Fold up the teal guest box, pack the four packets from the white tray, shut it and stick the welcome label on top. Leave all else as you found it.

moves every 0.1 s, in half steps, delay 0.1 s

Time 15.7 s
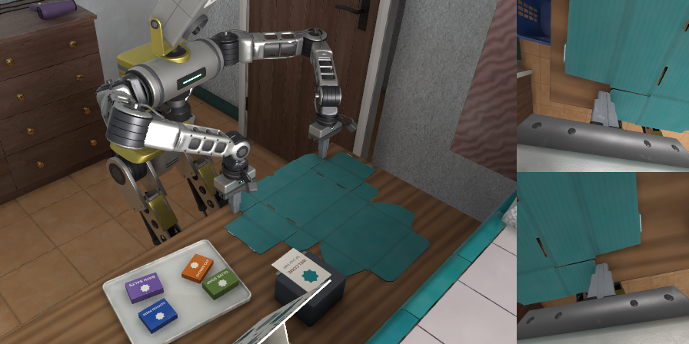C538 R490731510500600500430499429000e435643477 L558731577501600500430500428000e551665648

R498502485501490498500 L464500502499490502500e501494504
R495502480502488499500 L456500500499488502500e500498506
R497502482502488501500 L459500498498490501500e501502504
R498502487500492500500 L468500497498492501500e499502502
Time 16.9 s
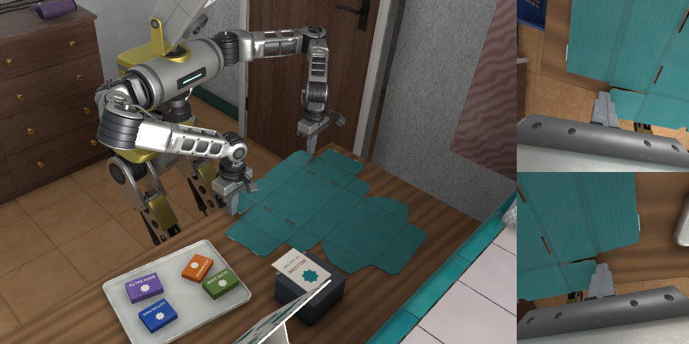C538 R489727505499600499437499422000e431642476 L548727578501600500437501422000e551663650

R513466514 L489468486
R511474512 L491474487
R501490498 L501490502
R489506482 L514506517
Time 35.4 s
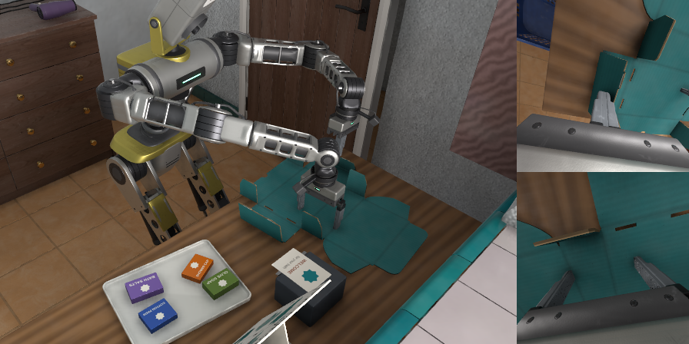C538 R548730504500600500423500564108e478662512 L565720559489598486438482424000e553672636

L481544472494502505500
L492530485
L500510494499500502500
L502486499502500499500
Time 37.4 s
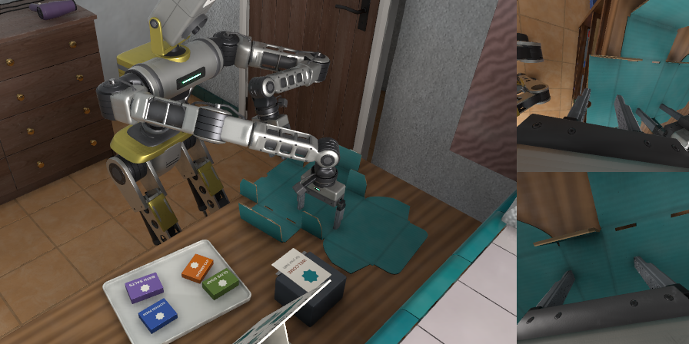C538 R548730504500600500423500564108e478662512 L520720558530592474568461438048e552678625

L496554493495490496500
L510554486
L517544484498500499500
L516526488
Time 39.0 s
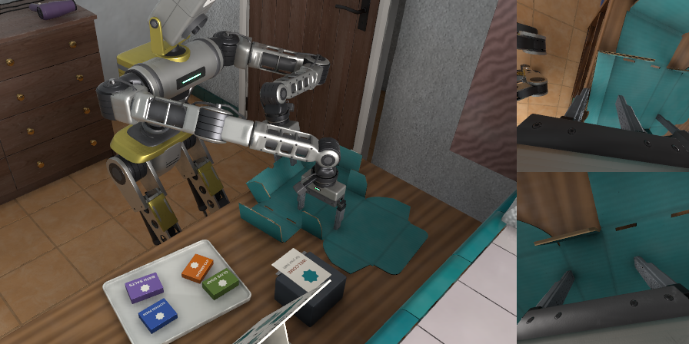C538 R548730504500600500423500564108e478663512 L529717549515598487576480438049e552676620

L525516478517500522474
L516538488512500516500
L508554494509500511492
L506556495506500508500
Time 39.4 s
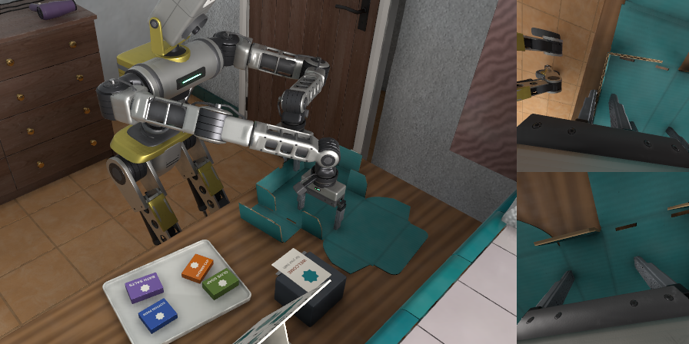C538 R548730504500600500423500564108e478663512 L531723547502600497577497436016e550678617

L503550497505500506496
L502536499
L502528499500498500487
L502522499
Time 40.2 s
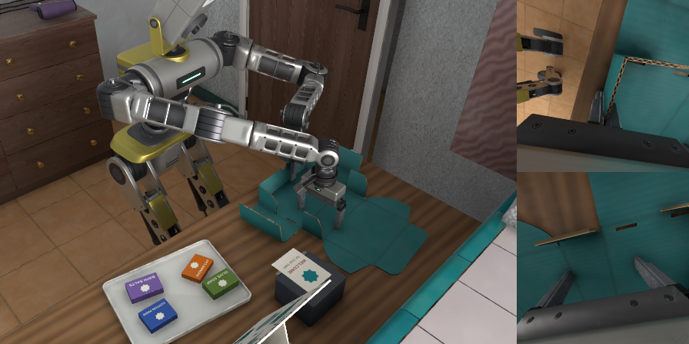C538 R548730504500600500423500564109e478663512 L531730547501600498577498437003e550682617

R498506499
R497484495499498502500
R499470483
R499466468501500498491
R492480450
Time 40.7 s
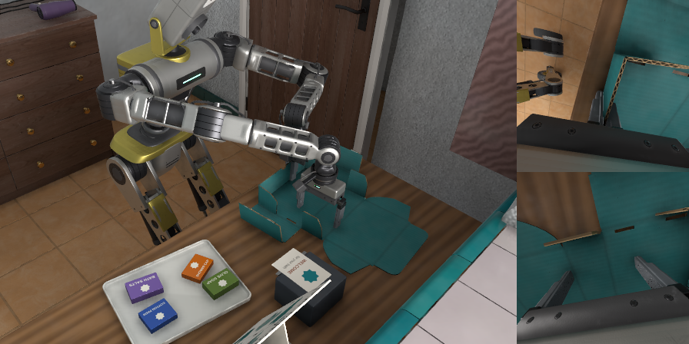C538 R547726502500600500423500564110e477660510 L531730547501600498577498437003e550682617

R483490437500500500474
R476498441
R471502456
R470502483
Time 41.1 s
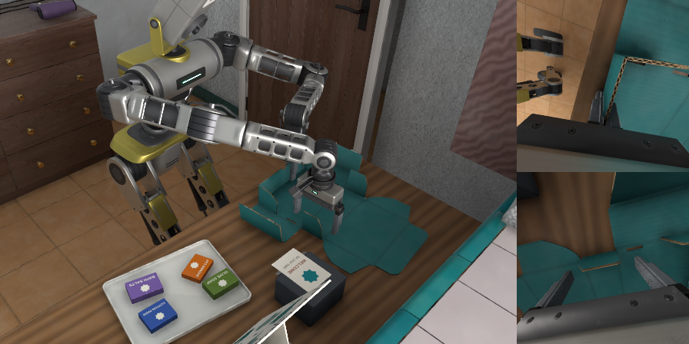C538 R543723490500600500423500564087e472658502 L531730547501600498577498436003e550682617

R470500510
R475490520
R477482522503500505500
R474474524511498514500
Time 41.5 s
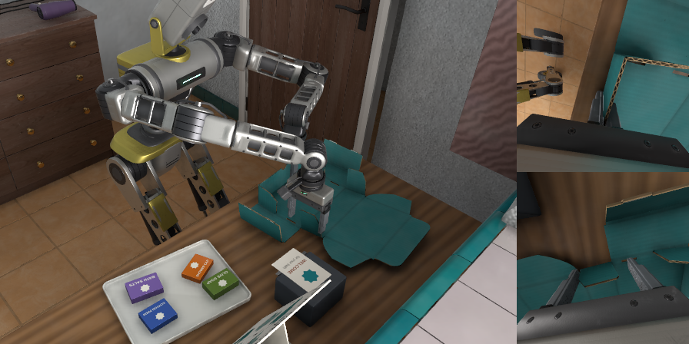C538 R537721491501600499423502564085e466650496 L531730547500600499576499436003e550682617

R471472527517498520500 L505528497502496501500
R468476532517500522500
R465486536513500518497
R462498537
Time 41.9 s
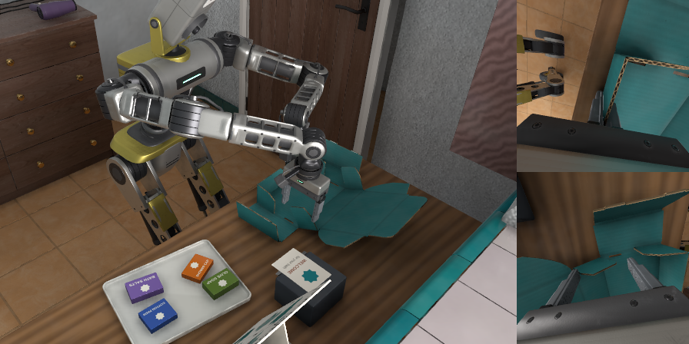C538 R532713495492599507424490564085e465647496 L531730547500600499576499435003e550682617

R460508536503498505496
R463520535497498497500
R466530532494500492485
R471536527494500492500
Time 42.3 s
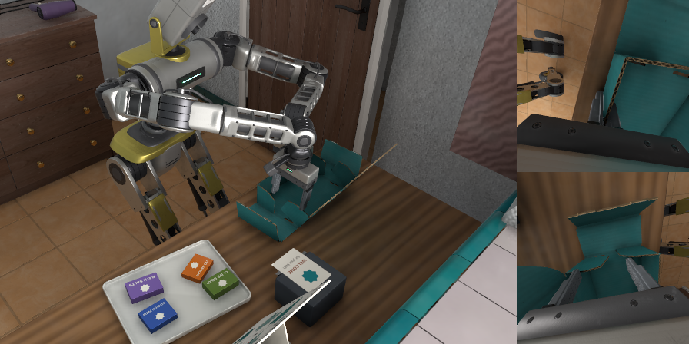C538 R524712502496600504423494564068e457641491 L531730547500600499576499435003e550682617

R480532517495500494500
R491526510499500498500
R497522503
hold
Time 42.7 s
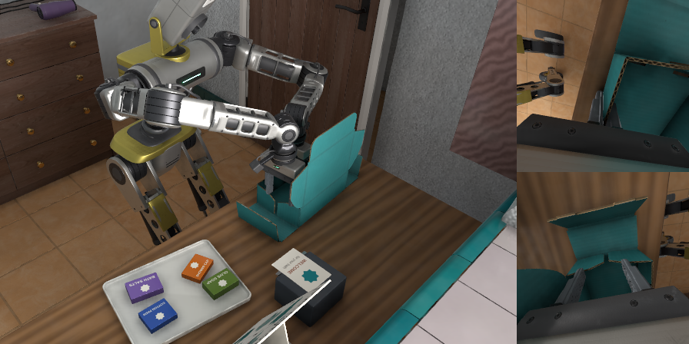C538 R521714505502600499423502564066e454638489 L531730547500600499576500435003e550682617

hold
L505528497500494500513
hold
hold
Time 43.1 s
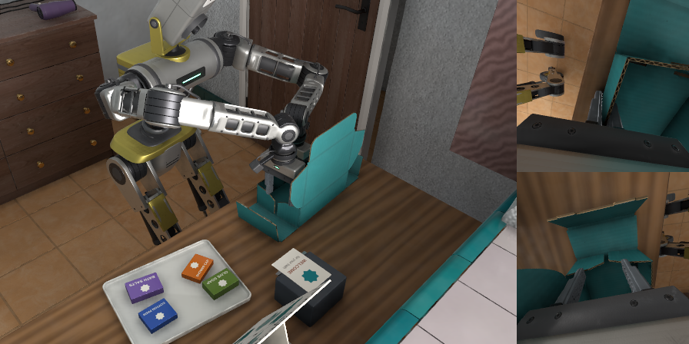C538 R521714505502600499423502564066e454638489 L531730547500600499577499436014e550682617

L505526497502498501500
L505512497502500501500
L505488497500504500500
L506450500500506500500
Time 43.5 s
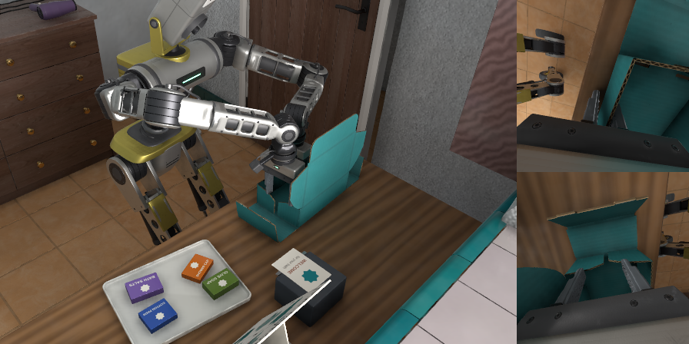C538 R521714505502600500423501564065e453638489 L531730547500600500577500436015e550681617

L503410503
L506404508500506500500
L513428512500514500500e509444513
R498524506 L529456521500532500500e508452523
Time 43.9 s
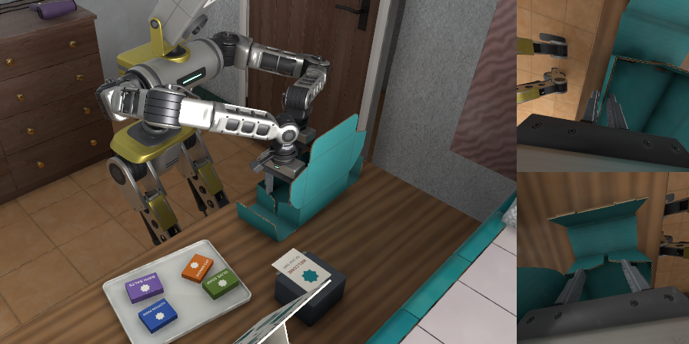C538 R521714505502600500423501564066e453638489 L532713548500600499573499432016e552671617

R499528512501502504500 L547476530500554500500
R501530519501504504503 L562488543502574501497
R503532524 L575494551502588501500
R502534523503500503507 L582498555500594500487
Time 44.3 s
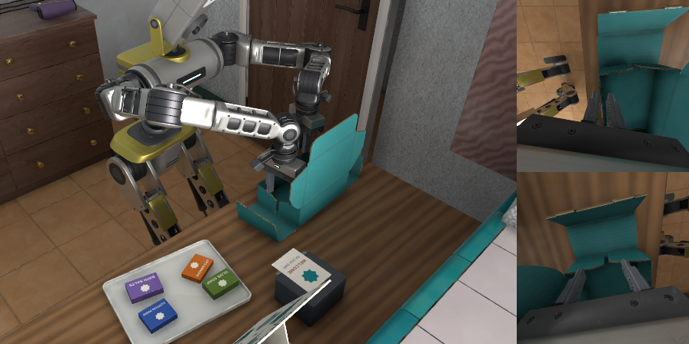C538 R522714506501600499424502566067e455638491 L543707556500600500537500407013e553667628

L590500555496598499500
L598504551491594502500
R494536505 L604510545486586504500
L597516539484572506500
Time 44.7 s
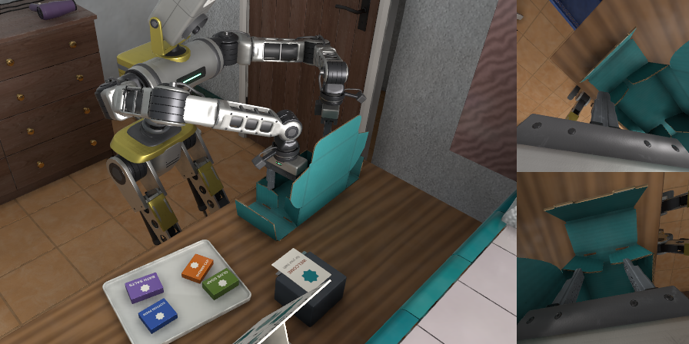C538 R523714508502600499425502566072e456638491 L563707568497600495469494405000e553668641

L580520527486556506500
L552528513488538505500
L527544501493522502500
L507562492498510501500
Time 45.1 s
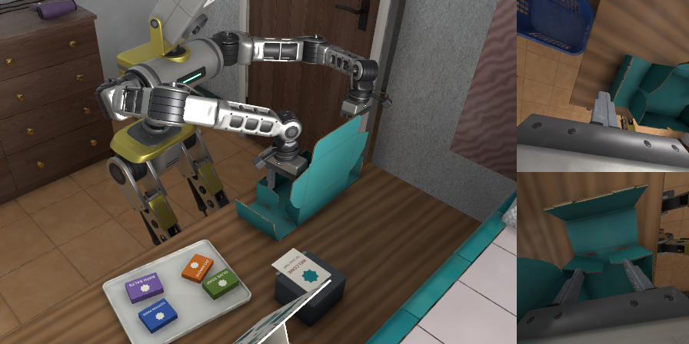C538 R523714508502600499425502566072e455638491 L577712573489599487438483424000e552671644

L490578483500504500500
L484576477
L481560474
L485538479
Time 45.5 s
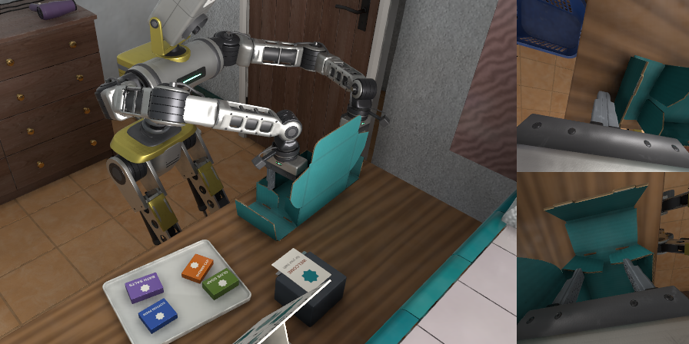C538 R523714508502600499425502566072e455638491 L575727569489598486435482426000e552677642

L493518490
hold
hold
L498500491500502500500
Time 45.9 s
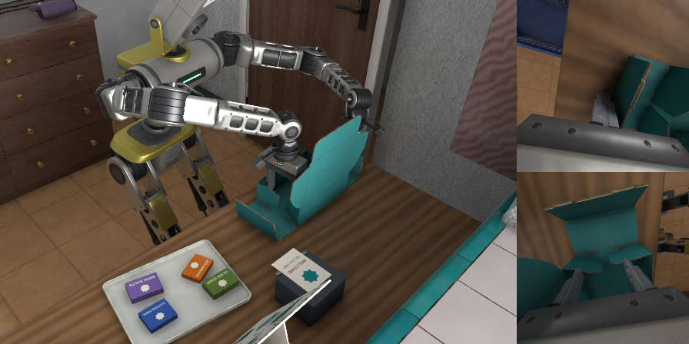C538 R523714508502600499425502566072e456638491 L574731567489598486435482426000e551678641

L495502482500504500500
L494502479500504500500
L495502482499504502500
L496496486494502507500
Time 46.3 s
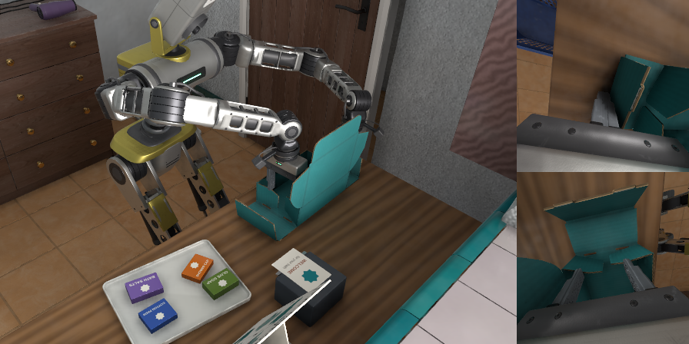C538 R523714508502600499425502566072e456638491 L572731564488598487433482428000e552678638

L495488488486500513500
L492480485477500521500
L487472482469502527500
L481468474464502531500
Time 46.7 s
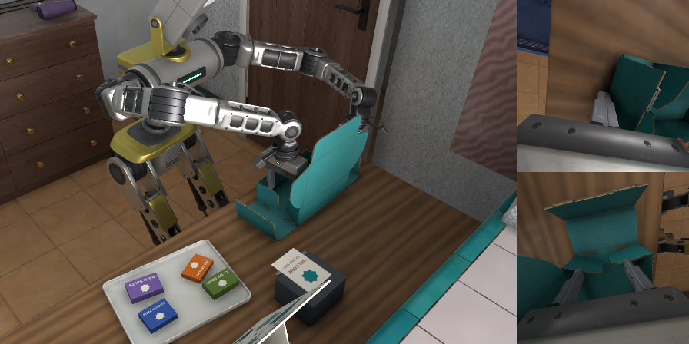C538 R523714508502600499425502566072e456638491 L571726563476593473437464432000e551679641

L475468470463500535500
L471464464463500535500
L469460462466500532513
L469466462469500527500
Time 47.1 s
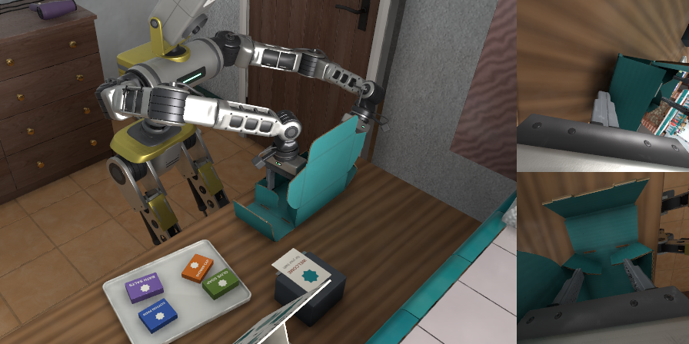C538 R523714508502600499425502566072e455638491 L566718558455575451449434445013e550683643

L476474468477500522533
L489484482486500513500
hold
hold
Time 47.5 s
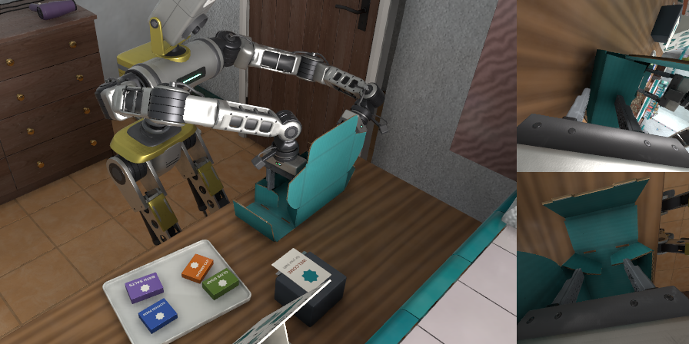C538 R523714508502600499425502566072e455638491 L563714554448564443456423454046e550685643

R495532503503500505500 L499502498
R493528504503502505500 L488492484
R492522506503502505506 L477484471502500501505e505488491
R491516510503504505500 L467488461508500494500
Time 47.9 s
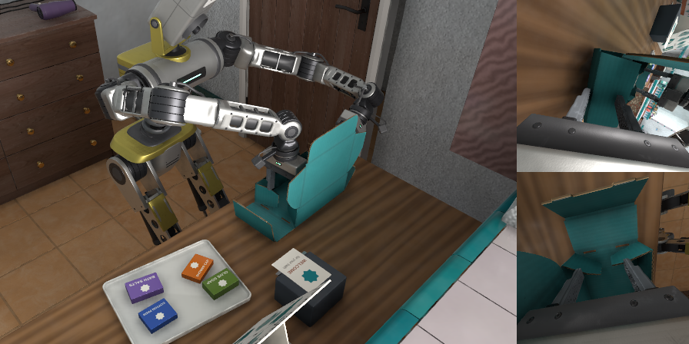C538 R523714508501600499425502567073e455638491 L560712551448564444456423453051e550684642

R491510510501504502511 L467498461515500484503
R494512507 L475508470523500471500
L489514482530498463500
L496516486529496458500
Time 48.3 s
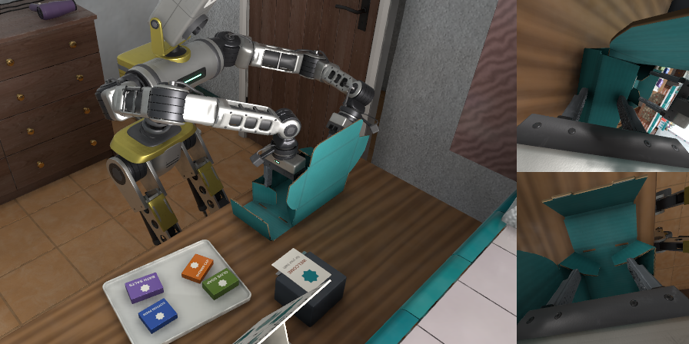C538 R522714510501600500427501568084e455637491 L555713545463582456443442442054e552679637

L501518488527496456500
L505520489522494452500
L508522488516492451500
L512524487511492449500
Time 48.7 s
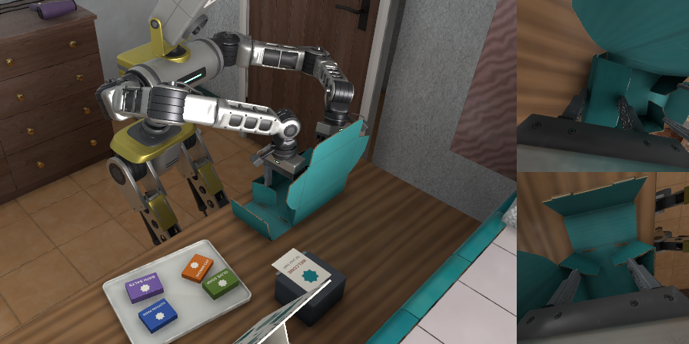C538 R522714510501600500427501568084e455637491 L556717543497595470431476431054e553674631

L518526489502490449500
L527532493496488451500
L534534499491490454484
L536538511492490462500
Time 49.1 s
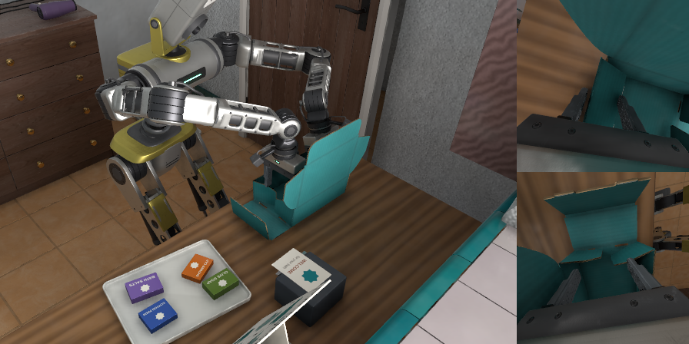C538 R522714510501600500427500568083e455637491 L560722540533589468432499427039e553674629

L533530516495492476500
L521518512498496487500
L514514508
hold
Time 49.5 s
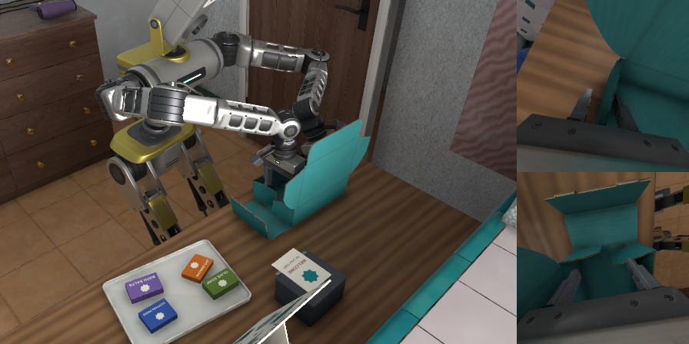C538 R522714510501600500427500568083e455637491 L563725542544583466434504425039e552676632

hold
hold
hold
hold
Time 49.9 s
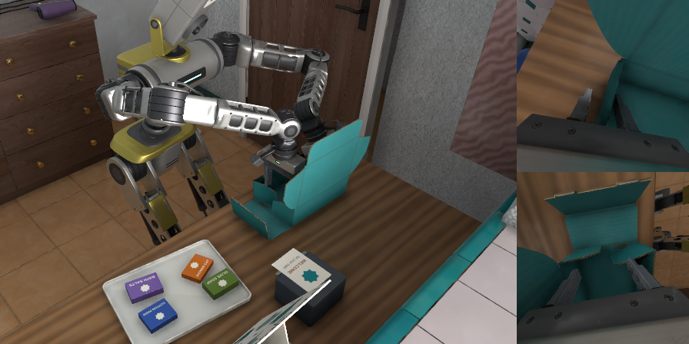C538 R522714510500600500427500568083e455637491 L563725542544583466434504425039e552676632

hold
hold
hold
hold
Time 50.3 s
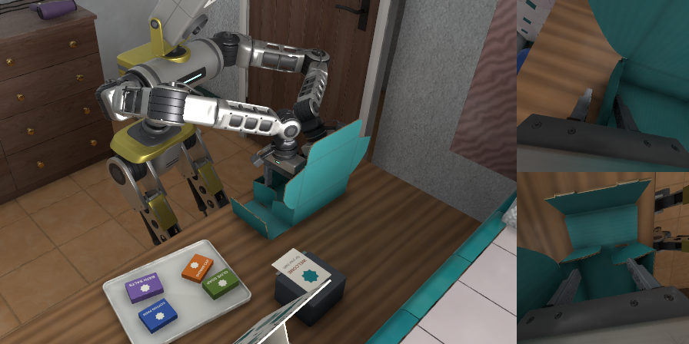C538 R522714510500600500427500568083e455637491 L563725542544583466434504425039e552676632

hold
L501510498502506499500
L496514493502514499461
L495512494
